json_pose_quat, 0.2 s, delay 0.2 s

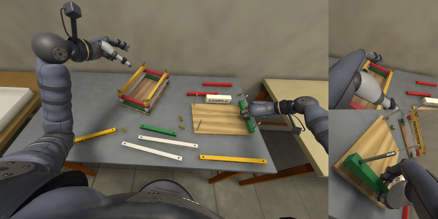R 575 -359 52, 41 8 -91, -13 99 3, 13, tips 15 33 124, 24 62 125, 6 62 125, -10 43 56, -22 42 51. L 535 233 360, 35 -73 -58, -91 -42 -1, 96, tips 15 12 123, 23 -106 124, 6 -106 125, -10 -40 67, -22 -39 60. Base. Camera 122 13 624, 58 11 -81, 18 -98 0
{"right": {"position": [0.575, -0.359, 0.052], "rotation": [0.212, -0.063, 0.975, 0.028], "gripper": 0.013, "thumb": [0.015, 0.033, 0.124], "index": [0.024, 0.062, 0.125], "middle": [0.006, 0.062, 0.125], "ring": [-0.010, 0.043, 0.056], "little": [-0.022, 0.042, 0.051]}, "left": {"position": [0.535, 0.233, 0.360], "rotation": [0.243, 0.750, -0.479, 0.386], "gripper": 0.096, "thumb": [0.015, 0.012, 0.123], "index": [0.023, -0.106, 0.124], "middle": [0.006, -0.106, 0.125], "ring": [-0.010, -0.040, 0.067], "little": [-0.022, -0.039, 0.060]}, "base": [0.000, 0.000, 0.000]}

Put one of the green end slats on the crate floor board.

{"right": {"position": [0.575, -0.358, 0.033], "rotation": [0.212, -0.064, 0.975, 0.024], "thumb": [0.015, 0.032, 0.124], "middle": [0.006, 0.063, 0.125], "ring": [-0.010, 0.044, 0.056], "little": [-0.021, 0.041, 0.052]}, "left": {"position": [0.535, 0.233, 0.361], "middle": [0.005, -0.106, 0.125], "ring": [-0.010, -0.041, 0.066], "little": [-0.021, -0.040, 0.061]}}
